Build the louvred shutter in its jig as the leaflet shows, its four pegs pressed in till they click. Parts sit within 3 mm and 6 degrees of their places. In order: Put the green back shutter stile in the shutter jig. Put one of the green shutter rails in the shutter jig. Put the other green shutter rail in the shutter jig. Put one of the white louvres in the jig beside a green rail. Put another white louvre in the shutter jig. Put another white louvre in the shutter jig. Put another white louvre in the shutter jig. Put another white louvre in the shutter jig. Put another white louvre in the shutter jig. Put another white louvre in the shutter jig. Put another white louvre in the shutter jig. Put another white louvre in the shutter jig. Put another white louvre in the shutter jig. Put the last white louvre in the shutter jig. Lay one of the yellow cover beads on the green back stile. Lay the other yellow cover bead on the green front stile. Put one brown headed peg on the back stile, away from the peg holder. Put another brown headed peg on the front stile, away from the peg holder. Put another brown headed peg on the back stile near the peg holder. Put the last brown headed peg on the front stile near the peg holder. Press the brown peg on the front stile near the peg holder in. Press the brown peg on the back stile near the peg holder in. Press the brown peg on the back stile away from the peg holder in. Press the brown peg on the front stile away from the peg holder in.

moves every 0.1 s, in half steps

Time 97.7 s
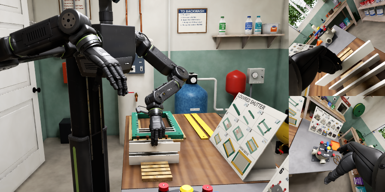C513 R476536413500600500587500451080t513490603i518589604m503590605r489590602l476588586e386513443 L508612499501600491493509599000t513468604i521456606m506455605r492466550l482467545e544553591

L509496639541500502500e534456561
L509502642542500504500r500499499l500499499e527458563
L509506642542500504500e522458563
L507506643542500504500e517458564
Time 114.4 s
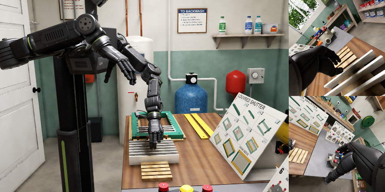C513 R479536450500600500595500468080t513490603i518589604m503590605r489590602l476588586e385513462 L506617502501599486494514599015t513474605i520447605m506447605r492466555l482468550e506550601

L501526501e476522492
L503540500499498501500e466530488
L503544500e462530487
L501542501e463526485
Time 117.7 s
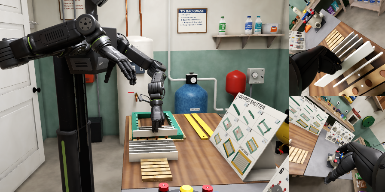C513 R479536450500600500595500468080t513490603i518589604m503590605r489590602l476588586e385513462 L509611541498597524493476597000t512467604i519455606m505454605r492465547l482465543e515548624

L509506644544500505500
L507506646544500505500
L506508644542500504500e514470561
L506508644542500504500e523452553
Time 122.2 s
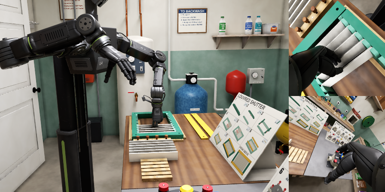C513 R479536451500600500595500468080t513490603i518589604m503590605r489590602l476588586e385513462 L511626608495576565495435576014t513474604i520448605m505448605r492466551l482467547e517534658

L499500504m501498501r500500502l500500502
L497498506r500500502l500500501
L497488506i500498500l500500501
L499472504i500499500m500497501l500500501
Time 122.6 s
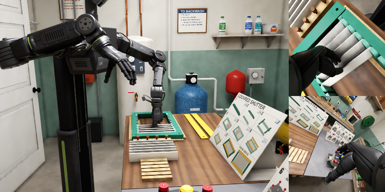C513 R479536450500600500595500468080t513490603i518589604m503590605r489590602l476588586e385513462 L511626609495576565495435576015t513475604i520447605m505447605r492466553l482467548e517534659

L499456484496500499500m500499500r500500502l500500501
L498444455489500500500l501501502
L497448419480500500500i500501500m500501500e516488473
L493466390472500499500e518500455
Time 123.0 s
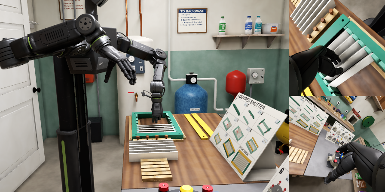C513 R479536451500600500595500468080t513490603i518589604m503590605r489590602l476588586e385513462 L511618601496580559495441580015t513475604i520447605m505446605r492466555l482468550e518531659

L492484371466500497500
L493496363463500497500
L491500361460500496500
L493500360459500498500
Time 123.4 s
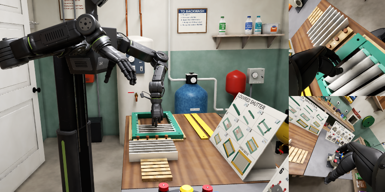C513 R479536450500600500595500468080t513490603i518589604m503590605r489590602l476588586e385513462 L510617578497590542494457590015t513475604i520447605m505447605r492466555l482468550e520535649

L490500360459500498500
L493502360460500496500e494536428
L491502361460500496500e490536426
L493502360460500496500e486536425
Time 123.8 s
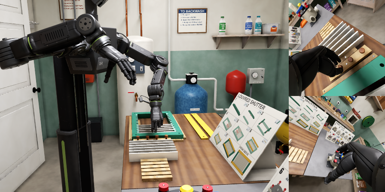C513 R479536450500600500595500468080t513490603i518589604m503590605r489590602l476588586e385513462 L509617554498597522494478597015t513475604i520447605m505447605r492466555l482468550e519541637

L491502361460500496500e479540426
L491502361459500495500e473542423
L491504361459500495500
L491504361460500496500
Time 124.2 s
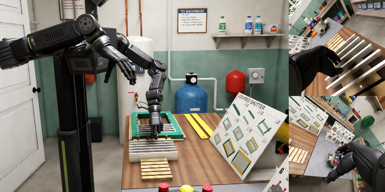C513 R479536450500600500595500468080t513490603i518589604m503590605r489590602l476588586e385513462 L507618530500600501493499600015t513475604i520447605m505447605r492466555l482468550e516547625

L493514365465500498500
L492530377473500498500
L495544405482500498500
L497552442
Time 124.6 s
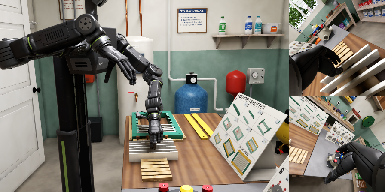C513 R479536450500600500595500468080t513490603i518589604m503590605r489590602l476588586e385513462 L506622512500599488494512599015t513475604i520447605m505447605r492466555l482468550e508552610

L499546476
L499530496
hold
hold
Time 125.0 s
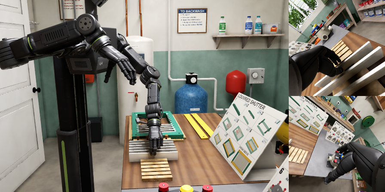C513 R479536451500600500595500468080t513490603i518589604m503590605r489590602l476588586e385513462 L506628509500599486494514599015t513475604i520447605m505447605r492466555l482468550e505554605

hold
hold
Lt500498500i500502500m500503500
Lt500496500i500504500m500505500
Lt500496500i500504500m500506500
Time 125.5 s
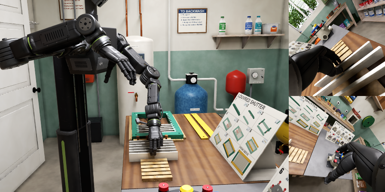C513 R479536450500600500595500468080t513490603i518589604m503590605r489590602l476588586e385513462 L506628509500599486494514599012t513473604i520449605m505449606r492466555l482468550e504554605

Lt500496500i500504500m500506500
Lt500496500i500504500m500506500
Lt500496500i500505500m500506499
Lt500501500i500505500m500501499
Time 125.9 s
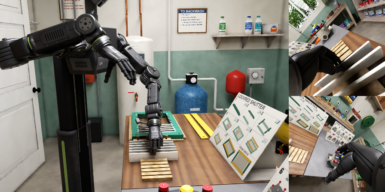C513 R479536450500600500595500468080t513490603i518589604m503590605r489590602l476588586e385513462 L506628509500599486494514599004t513470605i520454605m506455606r492466555l482468550e504554605

Lt500498499i500503500m500502499
Lt502482493i498506497m499509495r500500499l500499499
Lt504466483i496513493m498516491r500500497l500500498
L500496503t506459473i495518489m497520487
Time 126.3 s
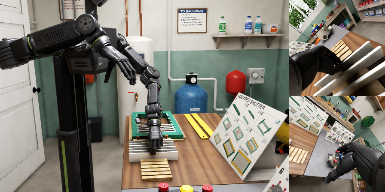C513 R479536450500600500595500468080t513490603i518589604m503590605r489590602l476588586e385513462 L506628509500599486494514599001t513469604i519455605m506456605r492466554l482467549e504554605

L499474501t506461474i496519489l501500498
L499448504t507462475m497521486r499500498l501500498
L498416513503500500500r499500498
L499398528507500499500r500500498l500500498e549458536
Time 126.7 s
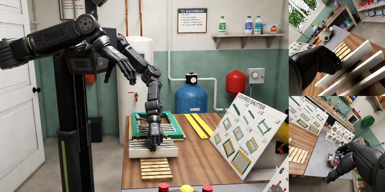C513 R479536450500600500595500468080t513490603i518589604m503590605r489590602l476588586e385513462 L506622509500599486494514599000t513467604i520455605m506455606r492466552l483467547e507553607

L503414564517500500500
L504448599528500503500t506463475r500500498l500500498
L506480627537500503500
L506496639541500505500
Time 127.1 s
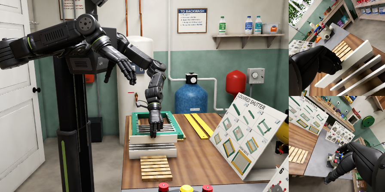C513 R479536450500600500595500468080t513490603i518589604m503590605r489590602l476588586e385513462 L507611522500600498493502600000t513467604i520455605m506455606r492466549l482467545e515546617

L507502643542500504500r500499498l500499499e536456569
L506504644542502504500
L507506646544502505500
L507506646544502505500
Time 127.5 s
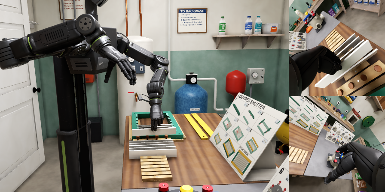C513 R479536450500600500595500468080t513490603i518589604m503590605r489590602l476588586e385513462 L509612545499598521494479598000t513467604i520455605m506455606r492465548l482466544e520539629

L507506646544500505500t505463476r500499499l500499499
L506506644542500504500
L506508644544500502500
L507508646545500504500e505470554
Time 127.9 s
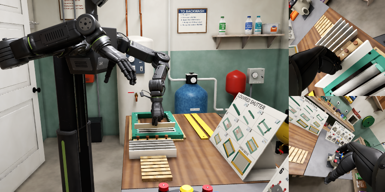C513 R479536451500600500595500468080t513490603i518589604m503590605r489590602l476588586e385513462 L510612569497591542494458590000t513467604i520455605m506455606r492464547l482465543e522535640

L507508646544500505500e503470552
L506510644541500505500e499472554
L505522640534500503500
L500532633525500503500
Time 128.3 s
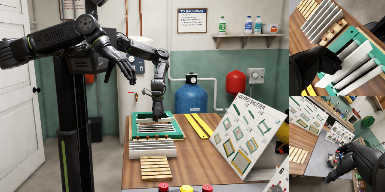C513 R479536450500600500595500468080t513490603i518589604m503590605r489590602l476588586e385513462 L511614592495579561495439579000t513467604i520455605m506455606r492464547l482465543e522530649

L497536612516500502500
L494532583
L495522549
L497512525
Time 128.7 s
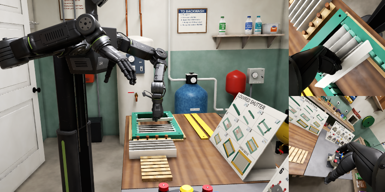C513 R479536451500600500595500468080t513490603i518589604m503590605r489590602l476588586e385513462 L511619607495575566496434575000t513467604i520455605m506455606r492464547l482465543e519531658

hold
hold
hold
hold
L497506508499500501500
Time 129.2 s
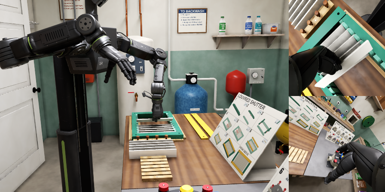C513 R479536450500600500595500468080t513490603i518589604m503590605r489590602l476588586e385513462 L511620608495574567496433574000t513467604i520455605m506455606r492464547l482465543e518531659

L495510515499500504500
L495514521497498506500
L497514520
L498512516
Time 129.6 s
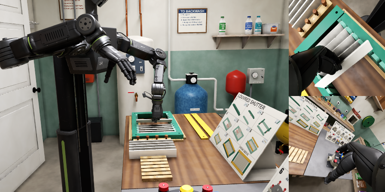C513 R479536450500600500595500468080t513490603i518589604m503590605r489590602l476588586e385513462 L511621610493575566497434575000t513467604i520455605m506455606r492464547l482465543e517531661

L501510513500502503500
L504508510
L508506509
L507504507500502497500
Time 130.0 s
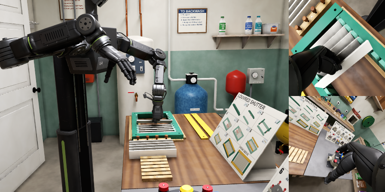C513 R479536451500600500595500468080t513490603i518589604m503590605r489590602l476588586e385513462 L511623612492575566498434575000t513467604i520455605m506455606r492464547l482465543e517531661

L503504509499502496500
L497506508500502494500
L496510510500502494500
L494514517500502494500
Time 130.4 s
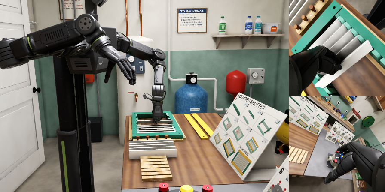C513 R479536450500600500595500468080t513490603i518589604m503590605r489590602l476588586e385513462 L511624613495575566497434575000t513467604i520455605m506455606r492464547l482465543e517532662

L491518522499504496500
L493514521
hold
hold
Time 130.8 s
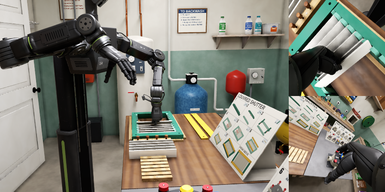C513 R479536451500600500595500468080t513490603i518589604m503590605r489590602l476588586e385513462 L511627616497575566497434575000t513467604i520455605m506455606r492464547l482465543e515533664

hold
hold
hold
Lt503471485i497515492m498517490
Lt501489496i499505498m499506497
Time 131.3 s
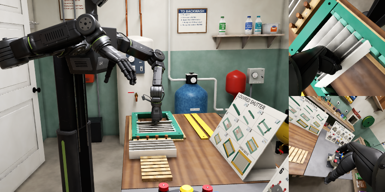C513 R479536451500600500595500468080t513490603i518589604m503590605r489590602l476588586e385513462 L511627616497575566498434575000t512467604i518455605m505455606r492464547l482465543e515533664

Lt500501500i501500500m500499500
Lt501501500i502499500
Lt500501500i501498500m500498500
Lt500501500i500498500m500498500
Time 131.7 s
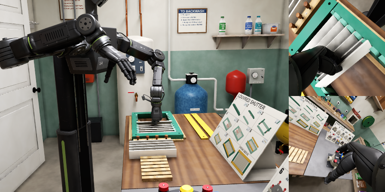C513 R479536451500600500595500468080t513490603i518589604m503590605r489590602l476588586e385513462 L511627616497575566498434575005t513470604i520452605m506453606r492464547l482465543e515533664

Lt500505500i500494500m500493500r500501501l500500501
Lt500506500i500494500m500492499r500502503l501502502
Lt500504500i500496500m500491499r500501505l500501504
Lt500501500m500492500r500501504l500501503
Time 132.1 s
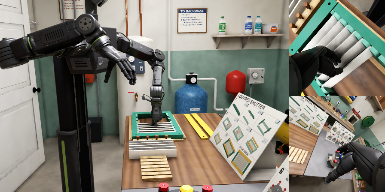C513 R479536451500600500595500468080t513490603i518589604m503590605r489590602l476588586e385513462 L510627616497575566497434575014t513475604i520449605m505449603r492466551l482467546e515532664

Li500497501m500493501
L499500504m500494502r500500502l500500501
L500494506i501496501m500494503r500500502l500500501
L499480504l500500501
L500464497m500495503r500500502l501500503e507478504
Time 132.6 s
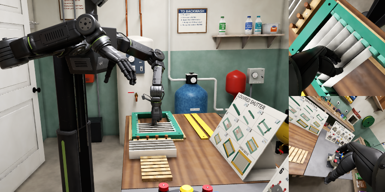C513 R479536450500600500595500468080t513490603i518589604m503590605r489590602l476588586e385513462 L510626617497576565498434576017t513475604i520446606m505445605r492466554l482467548e515532665

L499450470493500498500i500501500m500497502e511476497
L497444436486500500500m500503500e516480485
L495456402476500498500m500505499e518496469
L494474378468498498500e518512452
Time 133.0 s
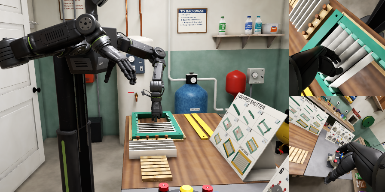C513 R479536451500600500595500468080t513490603i518589604m503590605r489590602l476588586e385513462 L510618608498579561497439579016t513475604i520447606m505444606r492466555l482467550e517529663

L493490365462498498500
L493498360462498498500
L491500358460498499500
L491500358459498498500
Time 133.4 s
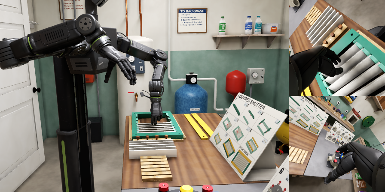C513 R479536450500600500595500468080t513490603i518589604m503590605r489590602l476588586e385513462 L509617585498590544496456590015t513475604i520447606m505447605r492466555l482467550e520533653

L493500360459498498500
L491502361460498496500e496540432
L491502361460500496500e493540429
L493502360458500496500e487542426
